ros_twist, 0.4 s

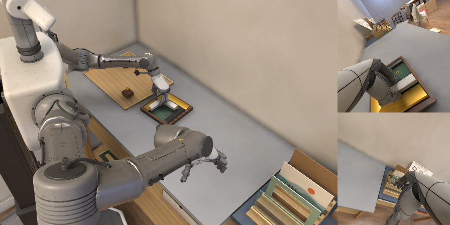R 428 -419 377, 0 0 -100, 100 0 0, 104, tips 9 -10 133, 25 112 135, 6 113 135, -11 113 131. L 576 253 57, -8 5 -100, -39 92 7, 19, tips 15 -31 134, 26 -66 136, 7 -67 135, -11 -47 60. Base. Camera 81 -916 1194, 31 65 -69, 91 -42 1

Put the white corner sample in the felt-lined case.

right_twist: {linear: {x: 0.000, y: 0.000, z: 0.000}, angular: {x: 0.00, y: 0.00, z: 0.00}}
right_gripper: {position: 0.104}
right_thumb: {thumb_x: 0.000, thumb_y: 0.000, thumb_z: 0.000}
right_index: {index_x: 0.000, index_y: 0.000, index_z: 0.000}
right_middle: {middle_x: 0.000, middle_y: 0.000, middle_z: 0.000}
right_ring: {ring_x: 0.000, ring_y: 0.000, ring_z: 0.000}
left_twist: {linear: {x: -0.001, y: 0.000, z: -0.027}, angular: {x: 0.00, y: 0.01, z: 0.00}}
left_gripper: {position: 0.004}
left_thumb: {thumb_x: 0.000, thumb_y: 0.000, thumb_z: 0.000}
left_index: {index_x: 0.000, index_y: 0.000, index_z: 0.000}
left_middle: {middle_x: 0.000, middle_y: 0.000, middle_z: 0.000}
left_ring: {ring_x: 0.000, ring_y: 0.000, ring_z: 0.000}
cmd_vel: {linear: {x: 0.000, y: 0.000}, angular: {z: 0.000}}
